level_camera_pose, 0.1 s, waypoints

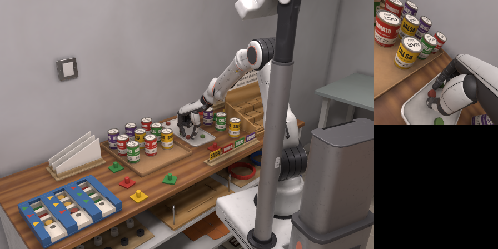R 6 793 1527, -2 100 2, -86 -3 51, 11, tips 21 44 177, 22 90 179, 9 62 105, -14 57 93, -30 55 85. Base. Camera 820, 0 44 90, 100 0 0
R501698632498600502414497551011t500500500i500500500m500500500r500500500l500500500 B500500500

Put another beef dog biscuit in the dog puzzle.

R501699632497600502414497551000t500506500i500493500m500500499l501500500
